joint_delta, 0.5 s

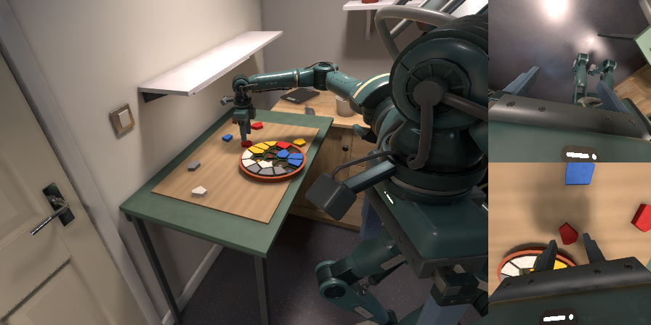R joints 79 82 -79 81 -92 90 19, 411 -561 59, 0 0 -100, -34 -94 0, 50. L joints 162 65 -116 113 133 -115 51, 284 306 347, 0 0 -100, 0 -100 0, 110. Torso joints 255. Base. Camera 423 489 626, 1 -83 -55, -99 6 -10

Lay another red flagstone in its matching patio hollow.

R469497486496503457499493 B500500500
